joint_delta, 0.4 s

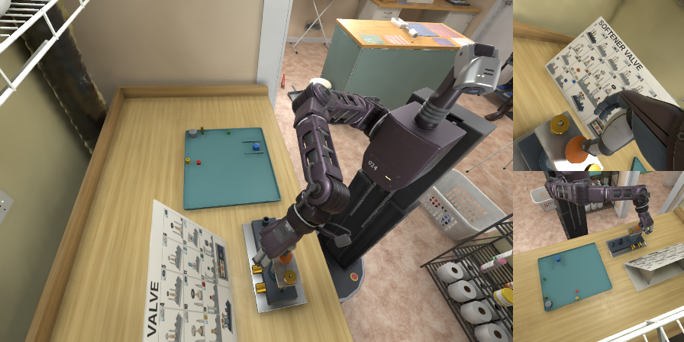R joints 115 4 -109 71 85 -70 73, 600 62 185, -1 0 -100, 100 -7 -1, 44, tips 13 12 105, 20 68 105, 6 68 105, -9 34 56, -18 33 50. Torso joints 752. Base. Camera 784 187 723, -41 -51 -76, -84 54 9

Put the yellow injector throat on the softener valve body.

R537600483576499497504486t500508500i500493501m500492500r500500500l500500500 B500500500
